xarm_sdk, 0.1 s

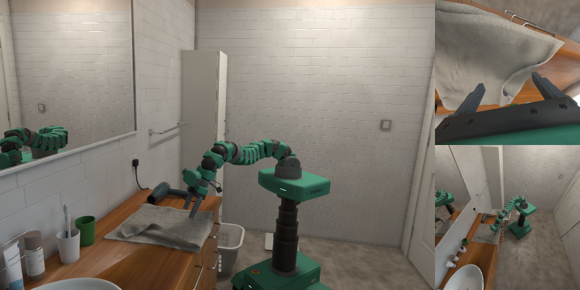R 810 157 281, 43 -4 -90, 26 96 8, 100. Camera 1345 1153 799, -55 -81 -20, -83 55 3
arm.set_servo_cartesian([809.7, 157.4, 281.0, 174.7, 25.3, 162.8])
arm.set_gripper_position(775)

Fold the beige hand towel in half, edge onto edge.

arm.set_servo_cartesian([804.9, 116.6, 268.6, 178.3, 22.5, 160.8])
